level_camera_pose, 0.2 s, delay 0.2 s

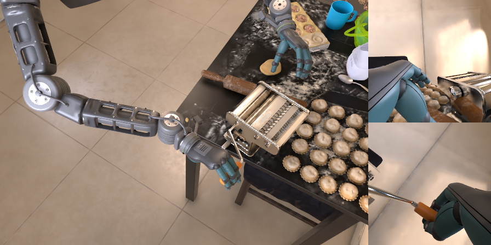R 131 791 323, 57 63 -53, 47 -78 -42, 0, tips 16 44 121, 21 52 125, 5 42 119, -12 45 120. L 328 776 691, -22 66 -72, -54 53 65, 91, tips 15 6 124, 20 -100 125, 4 -99 125, -12 -100 122. Base. Camera 886, 0 84 54, 100 0 0
R533698331557563447547422458000t500500500i500500500m500500500r500500500 L582694423478566428446553565091t500500500i500500500m500500500r500500500 B500500500

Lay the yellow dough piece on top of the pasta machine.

R532702331556563447547423458000t502529485i497471483m500496497r501497498 Lm500499500
